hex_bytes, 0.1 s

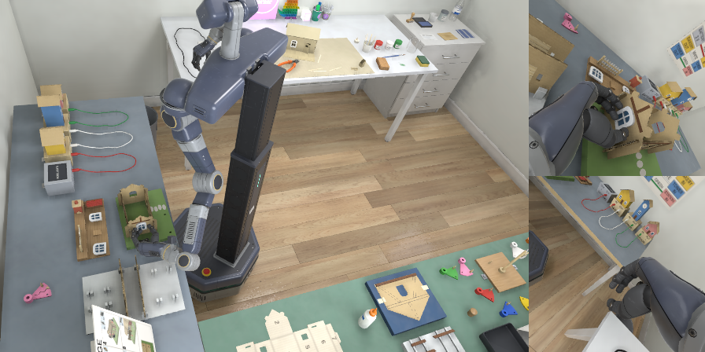R -123 1209 1776, -4 100 -5, -80 -6 -60, 17, tips 15 31 124, 24 63 126, 6 63 125, -10 40 66, -21 40 59. L -242 1332 850, -40 16 90, 89 -16 43, 27, tips 14 -22 125, 24 -72 126, 6 -56 124, -10 -41 64, -21 -39 57. Base. Camera 2147, 13 74 66, 99 -17 0

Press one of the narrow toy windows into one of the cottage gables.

800800800800800800D2F80080080080080080080080080080080080080080080080080080080080080084380681C8008007F380080077680580080080C7FD80080C800800800
